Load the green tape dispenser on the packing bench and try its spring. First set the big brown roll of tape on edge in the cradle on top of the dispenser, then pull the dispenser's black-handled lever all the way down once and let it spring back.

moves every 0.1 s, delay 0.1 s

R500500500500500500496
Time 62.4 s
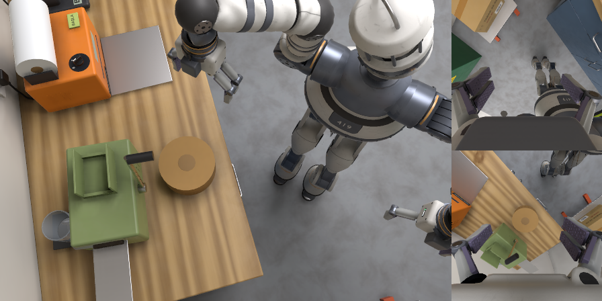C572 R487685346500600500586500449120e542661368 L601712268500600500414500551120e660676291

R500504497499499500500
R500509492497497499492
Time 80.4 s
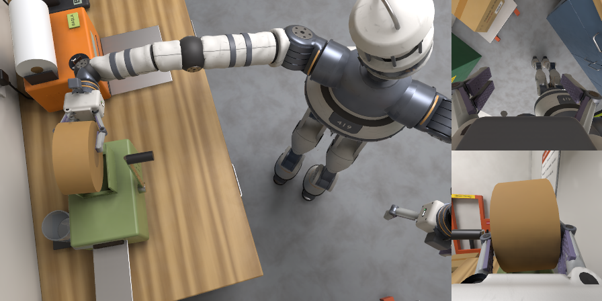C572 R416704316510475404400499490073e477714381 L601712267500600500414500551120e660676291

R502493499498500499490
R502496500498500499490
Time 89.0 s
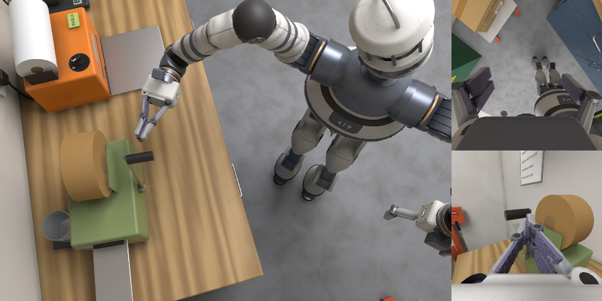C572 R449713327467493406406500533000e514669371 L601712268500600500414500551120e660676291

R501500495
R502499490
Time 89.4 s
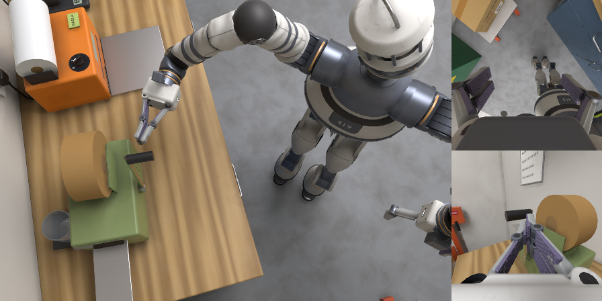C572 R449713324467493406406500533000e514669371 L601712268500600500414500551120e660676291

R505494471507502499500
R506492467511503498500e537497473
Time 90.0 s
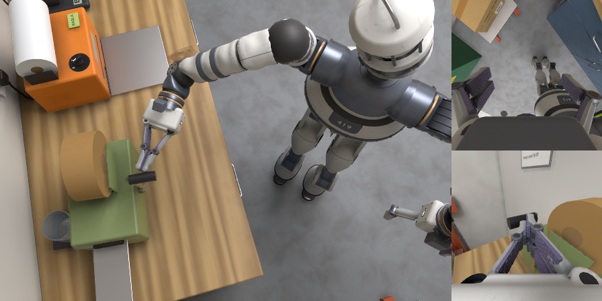C572 R452710305463515408407497537000e530668358 L601712267500600500414500551120e660676291

R508504458517503496500
R508508458517503496500
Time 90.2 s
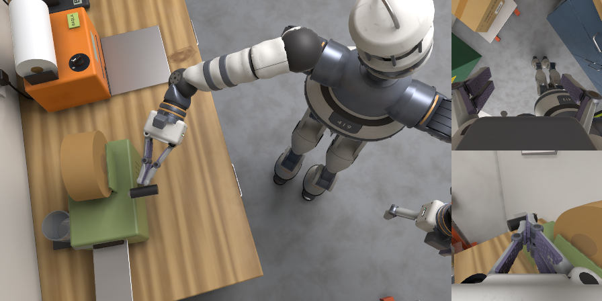C572 R454710297462526411408495538000e537669354 L601712268500600500414500551120e660676291

R507513459517503496500e510508488
R507516461517503496500e502506492
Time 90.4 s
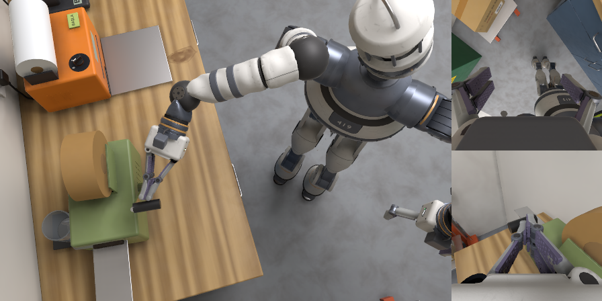C572 R455712289461537416408493539000e540671350 L601712268500600500414500551120e660676291

R507520463517503495500e495507492
R506520465516502495500e491510489
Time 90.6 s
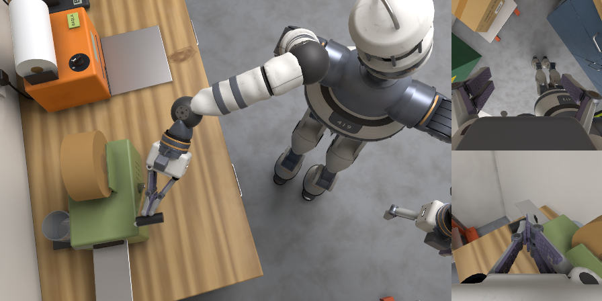C572 R456716282461549422409491540000e541673349 L601712268500600500414500551120e660676291

R505523469514501495500e489515486
R504524474512501496500e490517484
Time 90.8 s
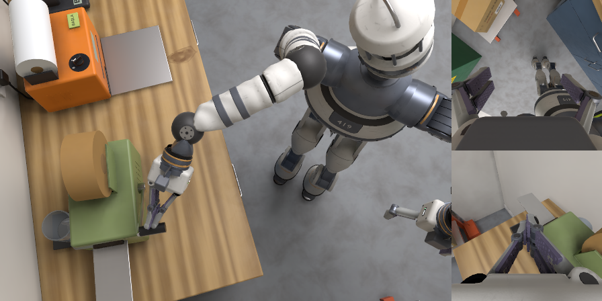C572 R457719275462558428409490540000e539674347 L601712268500600500414500551120e660675292

R503518481509501497500e492513489
R502516486507501497500e490511492
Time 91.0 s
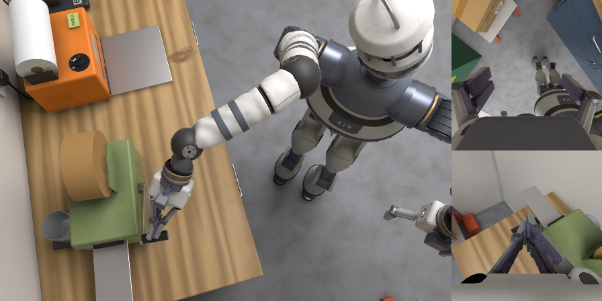C572 R458723270463565433409490540000e537678344 L601712267500600500414500551120e660676291

R501514490506501498500e491507496
R501510492504500498500
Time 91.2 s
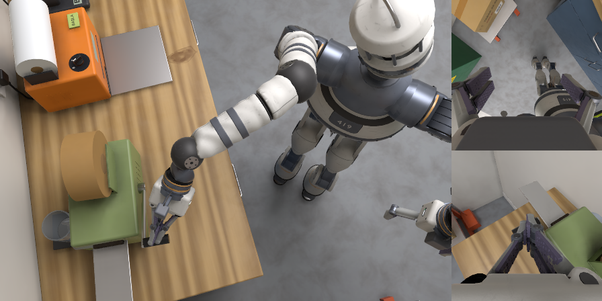C572 R458726268464569437409489540000e535680342 L601712268500600500414500551120e660676292

hold
hold
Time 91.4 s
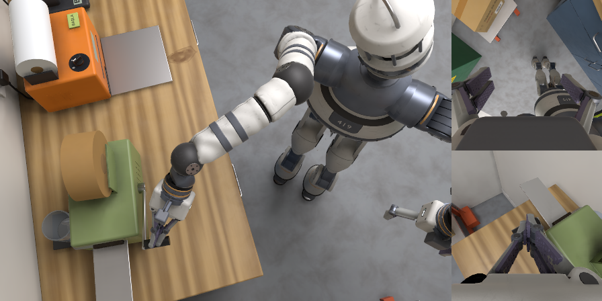C572 R458728267464571439409489540000e534681341 L601712268500600500414500551120e660676291

hold
R506503497 L500500499
R513503498e509493505
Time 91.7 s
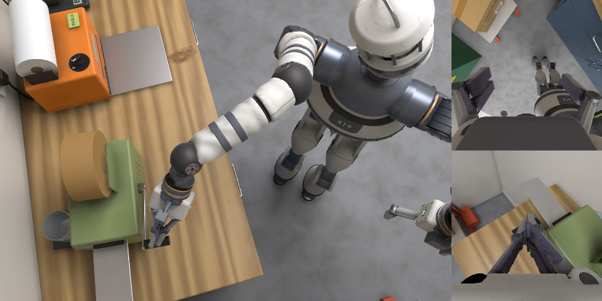C572 R458728267464571439409489540000e534681341 L601712268500600500414500551120e660676291

R525503500e515487509
R534503502e519482514
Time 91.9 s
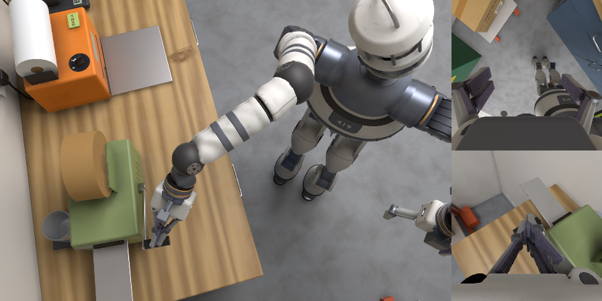C572 R459728268464570439409489541000e535680342 L600712268500600500414500551120e660676291

R540500505e522479518
R539499508e520479522
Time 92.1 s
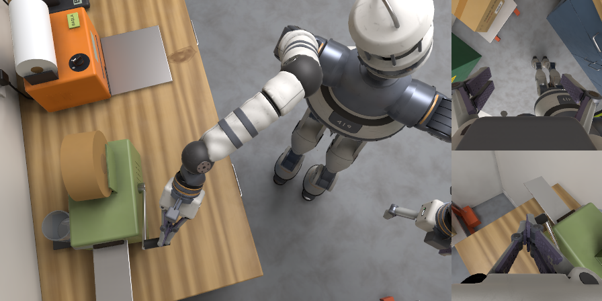C572 R465727268464570438409489541000e539677344 L601712268500600500414500551120e660676292

R525495508e506481522
Re490487518
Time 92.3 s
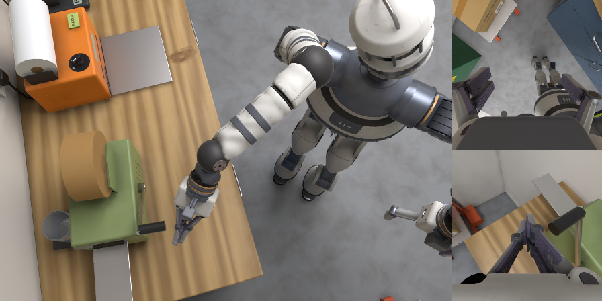C572 R473727269464570438409489540000e544673348 L601712267500600500414500551120e660675292

R501500501e482490517
Re481493513
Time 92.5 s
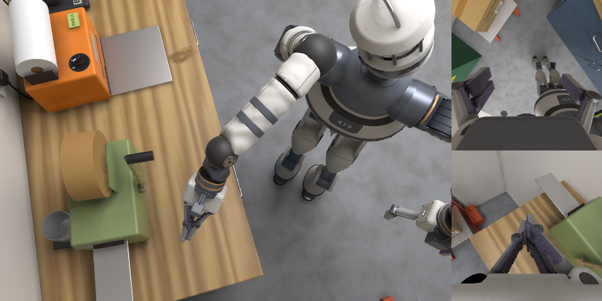C572 R476727271464570438409489540000e543670352 L601712268500600500414500551120e660676291

Re482495512
R505496503500500500540e490493513
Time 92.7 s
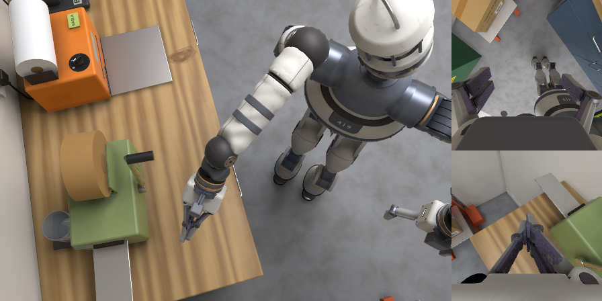C572 R476727270465571438409489540000e539668354 L601712267500600500414500551120e660676291

R518494510500500500540e506489517
R527491515500500500540e519487519
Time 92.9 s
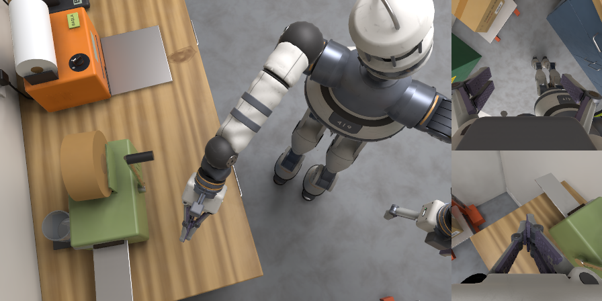C572 R476727271465570438409489540000e537667357 L601712268500600500414500551120e660676291

R526493514501500500540e519490516
R517496509501500499540
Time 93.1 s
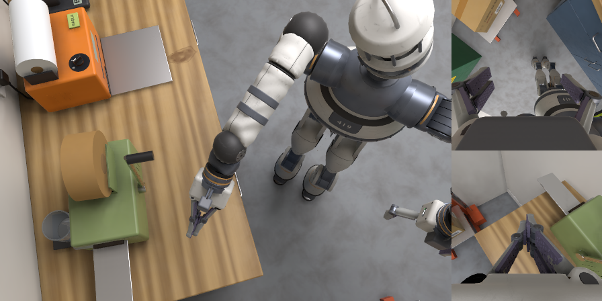C572 R482725274464570438409489540000e541664361 L601712268500600500414500551120e660675292

R507498504500500499540
R502500502500500499540
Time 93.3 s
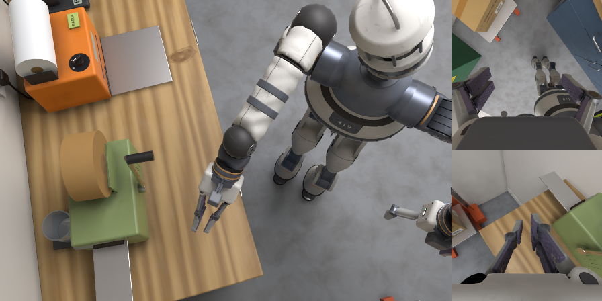C572 R485723275464570438409489540028e543663363 L601712268500600500414500551120e660676291

R500500500500500500535
hold
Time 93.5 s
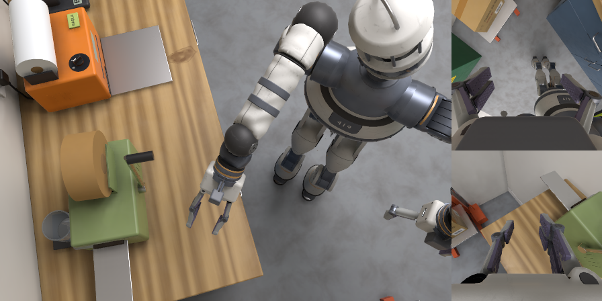C572 R486723276465570438409490540057e544663364 L601712268500600500414500551120e660676291

hold
hold
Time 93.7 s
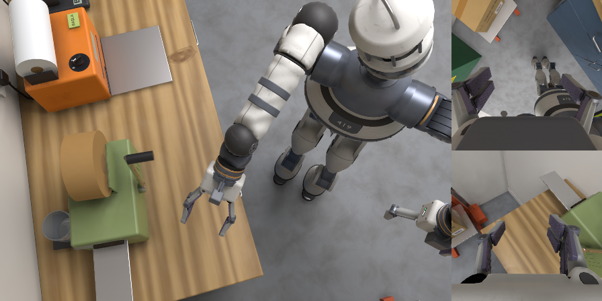C572 R486723276465570438409490540080e544663364 L601712268500600500414500551120e660676291

hold
hold
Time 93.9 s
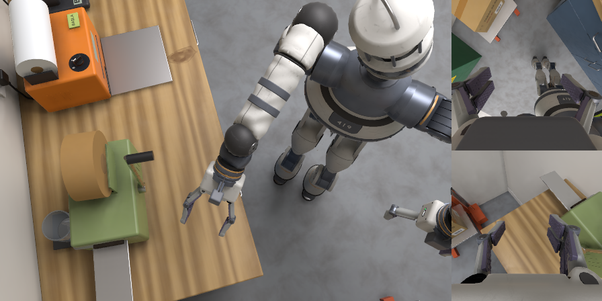C572 R486723276465570438409490540080e544663364 L601712268500600500414500551120e660676291

hold
hold
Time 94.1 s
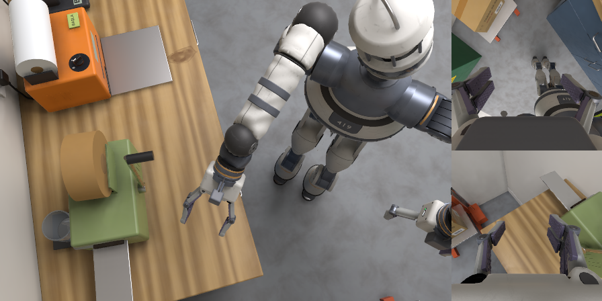C572 R486723276465570438409490540080e544663364 L601712268500600500414500551120e660676291

hold
hold
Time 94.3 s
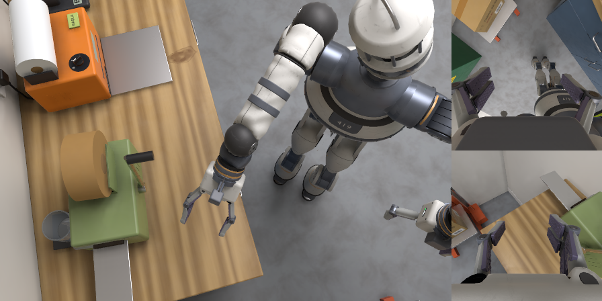C572 R486723276465570438409490540080e544663364 L601712268500600500414500551120e660676291

hold
hold
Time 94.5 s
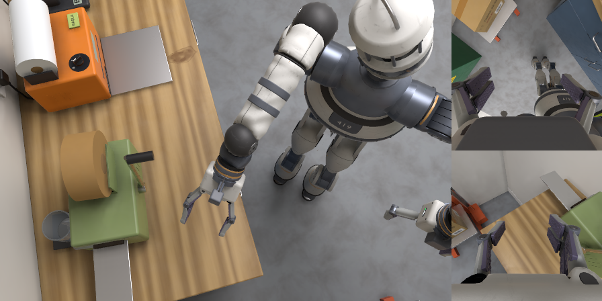C572 R486723276465570438409490540080e544663364 L601712268500600500414500551120e660676291

done
